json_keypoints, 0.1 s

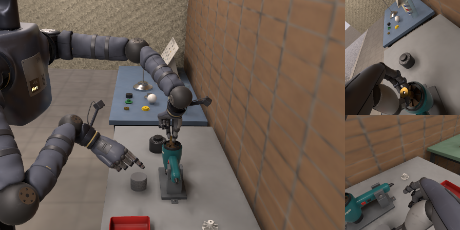R 434 -44 160, 45 55 -71, 77 -63 0, 59, tips 15 -4 124, 15 97 126, 6 44 74, -10 40 66, -22 39 60. L 557 127 170, 0 0 -100, 36 -93 0, 12, tips 15 -33 124, 25 -60 125, 6 -59 124, -10 -43 56, -22 -42 51. Camera 612 -1001 735, -5 92 -39, 100 8 5
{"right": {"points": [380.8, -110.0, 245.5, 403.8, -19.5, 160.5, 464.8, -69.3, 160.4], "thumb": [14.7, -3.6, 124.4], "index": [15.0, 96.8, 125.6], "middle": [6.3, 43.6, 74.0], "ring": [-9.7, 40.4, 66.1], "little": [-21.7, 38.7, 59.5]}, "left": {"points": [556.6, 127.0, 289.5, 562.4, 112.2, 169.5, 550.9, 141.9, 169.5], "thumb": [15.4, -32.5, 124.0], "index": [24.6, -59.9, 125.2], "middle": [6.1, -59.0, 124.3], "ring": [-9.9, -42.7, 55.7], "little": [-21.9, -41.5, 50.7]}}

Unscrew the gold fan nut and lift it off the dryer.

{"right": {"points": [380.7, -110.3, 245.6, 403.9, -20.0, 160.5, 464.5, -69.5, 160.5], "thumb": [14.8, -3.5, 124.4], "index": [15.1, 96.3, 125.5], "middle": [6.3, 43.6, 74.2], "ring": [-9.8, 40.6, 65.7], "little": [-21.6, 38.6, 59.6]}, "left": {"points": [556.6, 127.2, 289.5, 560.3, 117.7, 169.5, 553.0, 136.3, 169.5], "thumb": [18.3, -46.3, 119.4], "index": [21.8, -50.3, 121.7], "middle": [6.0, -55.0, 122.5], "ring": [-10.0, -42.5, 56.2], "little": [-21.3, -41.2, 51.0]}}
